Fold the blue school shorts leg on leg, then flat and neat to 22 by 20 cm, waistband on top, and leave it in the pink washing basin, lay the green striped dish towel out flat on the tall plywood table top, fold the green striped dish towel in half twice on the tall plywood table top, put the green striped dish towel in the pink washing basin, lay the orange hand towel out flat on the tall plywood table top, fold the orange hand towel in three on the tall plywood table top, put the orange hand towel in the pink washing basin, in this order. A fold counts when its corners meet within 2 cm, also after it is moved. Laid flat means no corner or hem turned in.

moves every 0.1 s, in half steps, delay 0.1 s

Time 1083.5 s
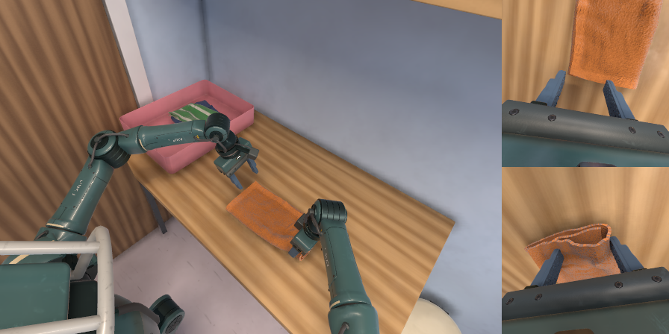C546 R540674343494597524430513429078e535611256 L501657388537593501432528432061e408624385

R502492501516500484500
R502494501514500485500
R502494501511500490500
hold
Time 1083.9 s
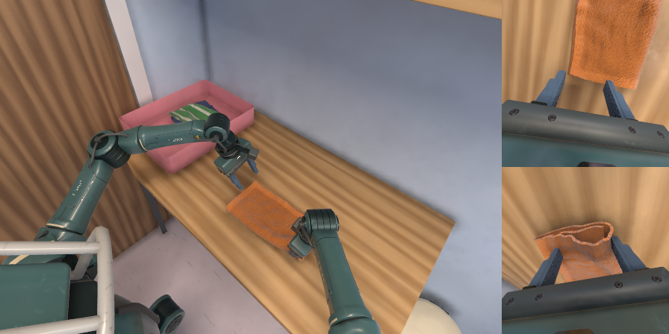C546 R540673343503594533432527431078e535608251 L501657388537593501432528432061e408624385

R500500500501500498503
hold
R500500500
hold
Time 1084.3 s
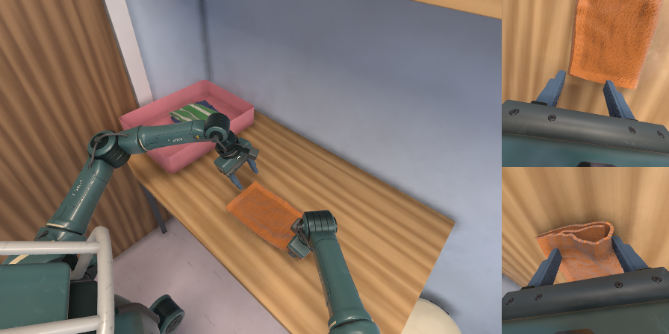C546 R540673343504594534433528431081e535608250 L501657388537593501432528432061e408624385

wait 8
R502500501
R502498504
hold
R501496503
R503494502
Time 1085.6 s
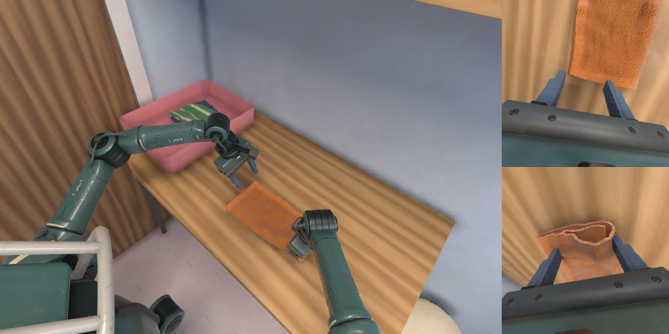C546 R541673344504594534433528431081e535608251 L501657388537593501432528432061e408624385

R503492502
R503490502
R503486502
R503484502
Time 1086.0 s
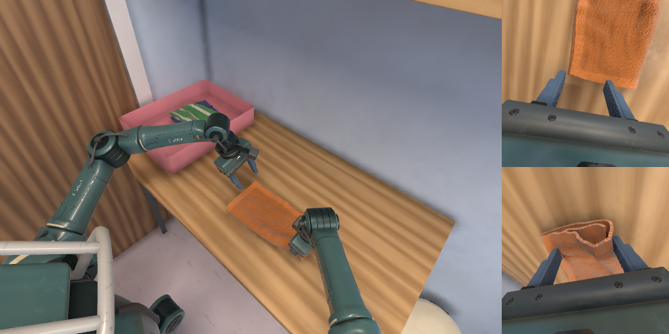C546 R541671344504594534433528431081e535608251 L501657388537593501432528432061e408624385

R504482500
R504480498499500502500
R506476494500500504500
R505476491503498507497
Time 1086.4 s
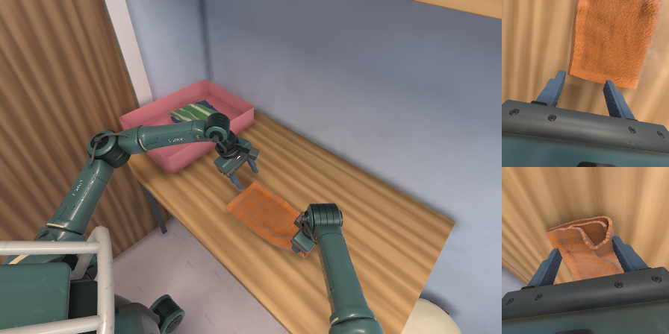C546 R542667344503594534432527431081e535607251 L501657388537593501432528432061e408624385

R507476488503498507500
R508478486502496508496
R508482486505492508500
R509490485508484507497
